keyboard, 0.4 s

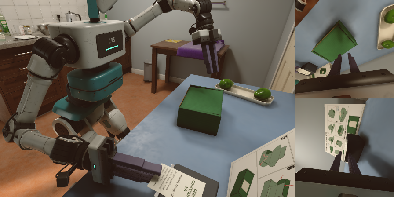R 23 361 277, 96 3 -27, -3 100 1, 26. L 281 242 702, 23 91 -36, 83 1 55, 26. Base. Camera 438, 0 48 88, 100 -1 0

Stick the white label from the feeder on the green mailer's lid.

R> x26
